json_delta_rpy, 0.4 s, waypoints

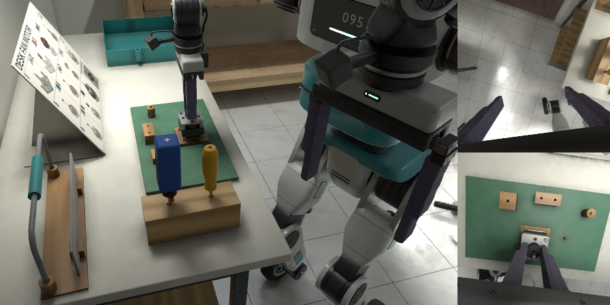R 339 -293 93, 0 0 -100, -45 -89 0, 26. L 505 270 302, 0 0 -100, 0 -100 0, 128. Base. Camera 875 441 652, -54 -59 -61, -75 66 3

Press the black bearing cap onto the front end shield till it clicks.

{"right": {"position": {"x": -0.1, "y": 0.0, "z": -10.1}, "rotation": {"roll": -0.3, "pitch": -0.1, "yaw": -0.1}, "grip": 0.01}, "left": {"position": {"x": -0.1, "y": 0.2, "z": -0.3}}, "base": {"forward": -0.1, "left": 0.0, "turn_left": 0.0}}
